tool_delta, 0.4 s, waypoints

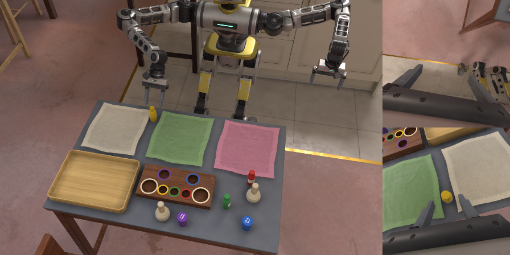R -206 1208 1135, -17 82 -55, -96 0 29, 58. L 570 1169 1191, 0 100 0, -96 0 29, 110. Base. Camera 1300, -2 77 63, 100 3 0

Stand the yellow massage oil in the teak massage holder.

R495501552500500500497 L500500500
